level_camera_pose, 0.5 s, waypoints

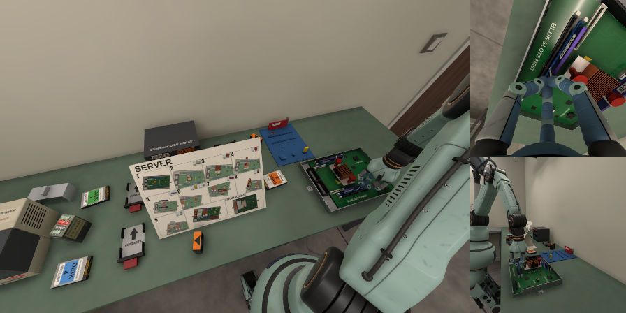R 534 632 350, 0 100 1, -27 -1 96, 0, tips 0 -7 147, 7 3 146, -7 3 146. Base. Camera 695, 0 79 61, 100 0 0
R634658338500600501473499596000t500500500i500500500m500500500 B500500500

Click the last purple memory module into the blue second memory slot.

R633663338500600500473501596000t500505497i494497497m506497497
